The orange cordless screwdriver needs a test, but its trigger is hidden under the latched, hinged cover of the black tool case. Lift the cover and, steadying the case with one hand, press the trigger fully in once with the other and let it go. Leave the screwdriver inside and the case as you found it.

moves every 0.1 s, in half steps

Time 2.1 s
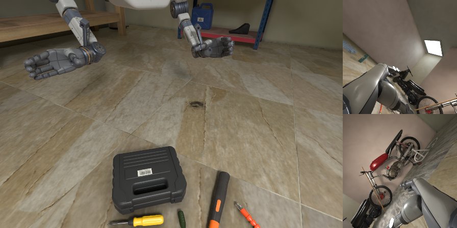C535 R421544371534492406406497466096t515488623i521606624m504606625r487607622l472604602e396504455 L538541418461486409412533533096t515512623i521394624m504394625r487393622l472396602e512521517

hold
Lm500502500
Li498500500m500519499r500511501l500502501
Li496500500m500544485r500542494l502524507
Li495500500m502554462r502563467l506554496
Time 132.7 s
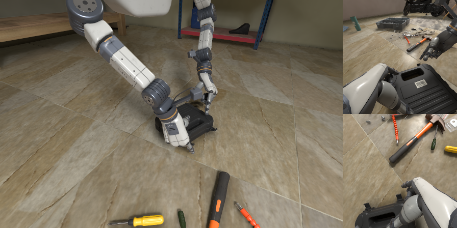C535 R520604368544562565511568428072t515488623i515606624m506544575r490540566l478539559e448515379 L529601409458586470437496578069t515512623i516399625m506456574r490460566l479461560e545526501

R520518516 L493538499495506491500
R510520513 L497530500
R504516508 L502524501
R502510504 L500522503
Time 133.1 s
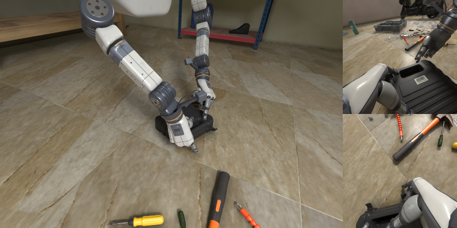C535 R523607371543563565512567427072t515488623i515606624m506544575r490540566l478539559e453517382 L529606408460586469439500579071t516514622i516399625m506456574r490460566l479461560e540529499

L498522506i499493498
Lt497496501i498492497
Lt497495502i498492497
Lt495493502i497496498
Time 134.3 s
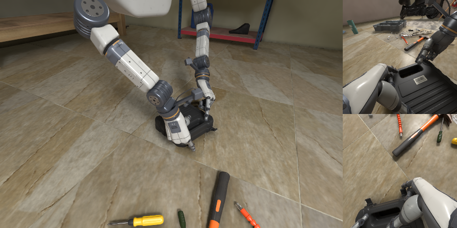C535 R521608375543563564512567426072t515488623i515606624m506544575r490540566l478539559e449517380 L528607408459586469440500580077t517516622i516391622m506456574r490460566l479461560e540529499

R492482514 Li496504501
R489484514r500500499 Lt491486503
R488486516 Lt491485503i497505501
R488492516i499498500 Li497506501
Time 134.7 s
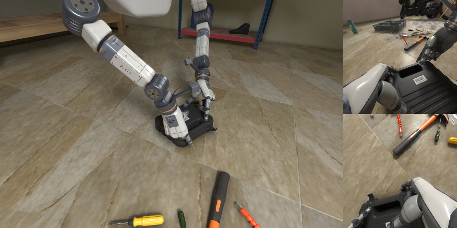C535 R519604378543563564511567426073t515488623i515606623m506544575r490540566l478539559e444514377 L528607408459586469440500580077t516516622i515391622m506456574r490460566l479461560e540529499

R489496514 Lt491484504i497506502
R488500516i499498501 Lt490483504i497507502
R485500516 Lt490482504i497508502
R484502518i498494502
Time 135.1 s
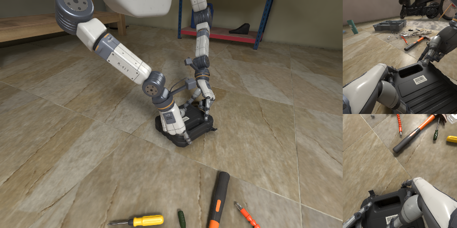C535 R517603380544563564512566426075t515488623i517611622m506544575r490540566l478539559e441514377 L528607408459586469439500580076t516515622i515391622m506456574r490460566l479461560e540529499

R485504516i497491503 L504520508t491482504i498509502
R489504514i496489504 Li497510502
Ri496487504 Lt492480504i497511503
Ri496485505 Lt493479504i497512503
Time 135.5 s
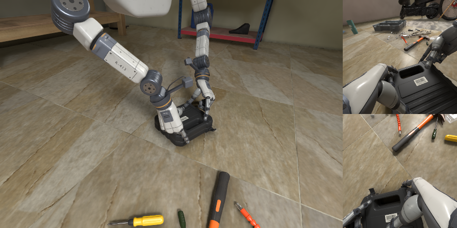C535 R516603382544564563512566426076t515488623i517613621m506544575r490540566l478539559e439514377 L528607408459586469440500580076t514516621i516394623m506456574r490460566l479461560e540529499

Ri496484505 Lt494478504i497514503
Ri495483505 Lt494477504i497514503
Ri496482505 Lt494476504
Ri496482505
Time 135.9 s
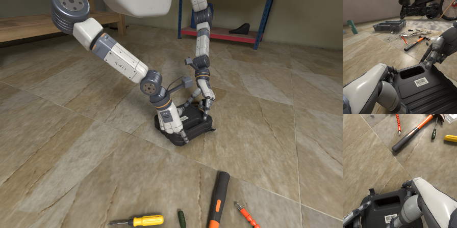C535 R515603381544564563512566425074t515488623i515610622m506544575r490540566l478539559e439514377 L528606408459586469440500580073t514514622i516397624m506456574r490460566l479461560e541529499

Ri497482505 Lt494477504
Ri497481505 Li496512502
Lt494477504
Ri498480505
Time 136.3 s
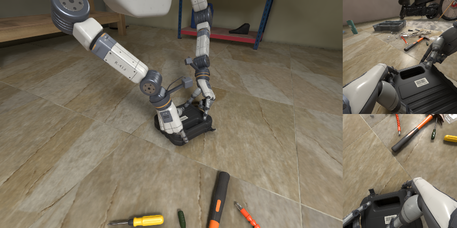C535 R515603381544564563512566425073t515488623i515608623m506544575r490540566l478539559e439514377 L528606408459586469440500580070t515513623i516398625m506456574r490460566l479461560e541529499

Ri498480505 Lt494478504
hold
Ri498480505
Lt494479504
Ri499481505 Li496511502
Lt494480504
hold
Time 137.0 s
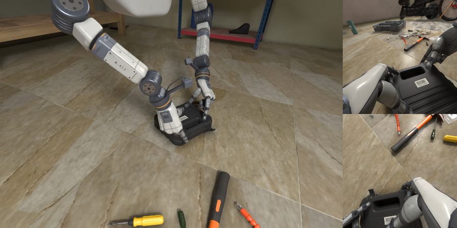C535 R515603381544564563511565425072t515488623i514606623m506544575r490540566l478539559e439513377 L528606408459586469440500580069t515512623i516399625m506456574r490460566l479461560e541529499

hold
Lt495482503
Ri500483504
hold
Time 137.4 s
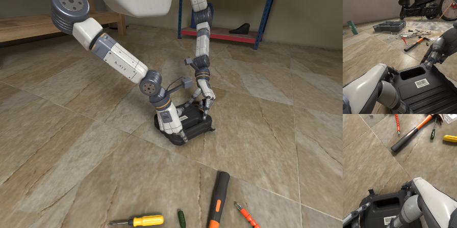C535 R515603381544564563511566425072t515488623i514606624m506544575r490540566l478539559e439513377 L528606408459586469440500580069t515512623i516400625m506456574r490460566l479461560e541529499

Lt495482503i496509501
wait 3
Ri500483504 Lt495482504
hold
Ri500484504
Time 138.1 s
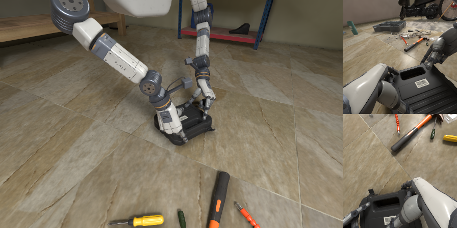C535 R515603381544564563511566425072t515488623i515606624m506544575r490540566l478539559e439514377 L528606408459586468440501580068t515512623i515401625m506456574r490460566l479461560e540529499

Li496508501
hold
Ri500485503 Lt495483503
Lt495484503
Li496508501
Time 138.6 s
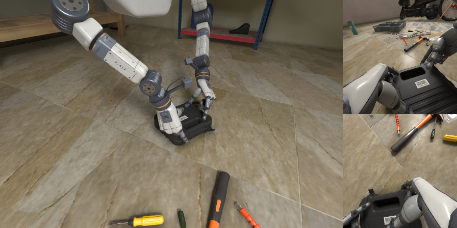C535 R515603381544564563511566425072t515488623i515606623m506544575r490540566l478539559e439514377 L528606408459586468440501580068t515512623i515401625m506456574r490460566l479461560e541529499

Lt495484503
Ri499485504
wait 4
Lt495485503
hold
hold
R507496501
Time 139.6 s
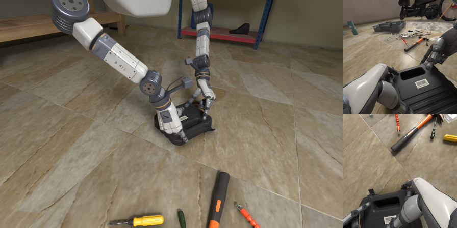C535 R515603381544564563511566426072t515488623i515606623m506544575r490540566l478539559e439514377 L528606407459586468440501580068t515512623i515401625m506456574r490460566l479461560e541529499

R513490490503498500500 L501524511
R518482481497494500500 L504512514
R519474476490492500500 L509496515
R514474483481486498500i500506499 L518474509506494502500t495488502e530482511
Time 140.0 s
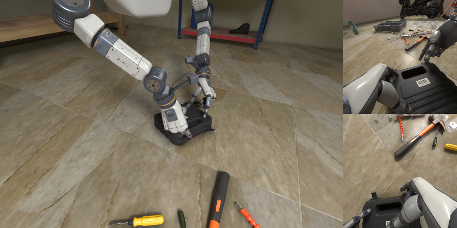C535 R518599377541567562515562423065t515488623i515592627m506544575r490540566l478539559e440512375 L529605409460587470439499579053t512500626i512407626m506456574r490460566l479461560e542528501

R502478497476482499500i501512497 L520456500508490509500t496495501i499503501e548474504
R499480504472480496500i501511497e488488493 L518460486512484517500t502508499i501490499e546476488
R499482507472482496500i500506498 L516478477514480524500t504513497i502488497e536484470
R500484510474482497500 L517486472516478525500t504511497i503489497
